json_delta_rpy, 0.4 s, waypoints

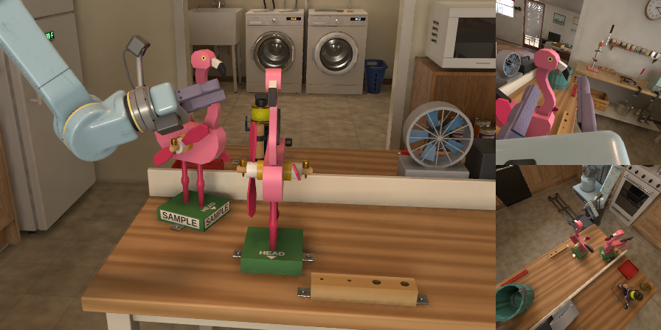R 458 403 350, 94 18 29, 2 -88 47, 52. Base. Camera 596 -320 518, -11 92 -37, 99 11 -1

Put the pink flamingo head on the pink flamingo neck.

{"arm": {"position": {"x": -18.8, "y": -17.4, "z": 0.1}, "rotation": {"roll": 0.1, "pitch": -0.1, "yaw": -0.2}}, "base": {"forward": 0.0, "left": 0.1, "turn_left": 0.0}}
